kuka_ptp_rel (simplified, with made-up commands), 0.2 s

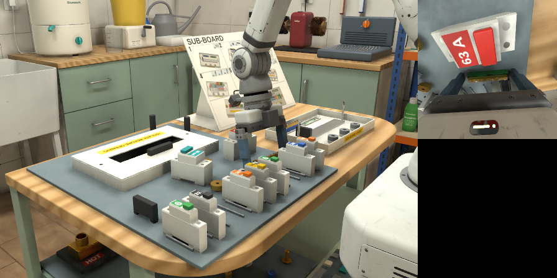R joints 7 35 122 2 39 3, 439 -44 23, -26 6 -96, -20 -98 0, 107. Torso joints 506. Base. Camera -10 674 373, 62 -71 -34, -76 -65 -1

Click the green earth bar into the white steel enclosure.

PTP_REL {A1 -0.01, A2 -0.03, A3 -0.02, A4 0.00, A5 0.07, A6 0.01}
GRIP(66.5)
